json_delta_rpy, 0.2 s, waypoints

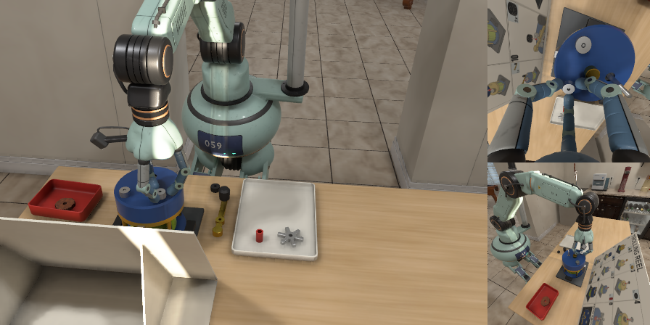R 590 43 149, 0 -1 -100, -99 14 0, 23, tips 0 -19 147, 18 10 147, -17 10 147. Base. Camera 1197 334 661, -80 -18 -57, -22 98 0

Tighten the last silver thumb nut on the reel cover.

{"arm": {"position": {"x": 0.1, "y": 0.0, "z": -1.0}, "rotation": {"roll": 0.0, "pitch": -0.5, "yaw": -11.4}, "grip": 0.02, "thumb": {"thumb_x": 0.0, "thumb_y": 5.9, "thumb_z": 0.0}, "index": {"index_x": -4.6, "index_y": -2.6, "index_z": 0.0}, "middle": {"middle_x": 4.9, "middle_y": -2.9, "middle_z": 0.0}}}
